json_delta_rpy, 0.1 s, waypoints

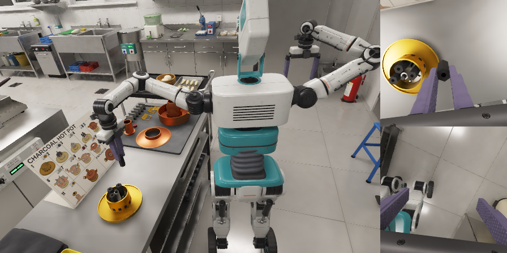R 302 -310 329, 0 0 -100, 0 -100 0, 128. L -109 599 184, 0 0 -100, 95 -32 0, 22. Base. Camera -874 192 859, 82 8 -57, 4 -100 -8

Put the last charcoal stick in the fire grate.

{"right": {"position": {"x": -1.9, "y": 0.3, "z": 0.8}, "rotation": {"roll": 0.0, "pitch": -0.3, "yaw": 0.0}}, "left": {"position": {"x": -3.0, "y": 0.1, "z": -0.6}, "rotation": {"roll": 0.0, "pitch": -0.4, "yaw": 0.0}, "grip": 0.00}, "base": {"forward": -63.1, "left": -2.9, "turn_left": 6.1}}
